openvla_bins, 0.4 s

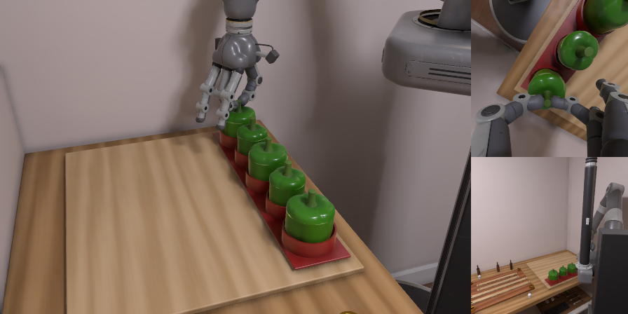R 4 -121 1122, -2 88 47, -63 35 -69, 9, tips 0 -21 158, 30 95 176, 0 12 160, -30 95 176. Base. Camera 569, -1 -87 -50

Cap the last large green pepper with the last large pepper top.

129 105 114 128 128 128 41 128 120 128 128 134 125 128 137 129 128 134 125 128 128 128
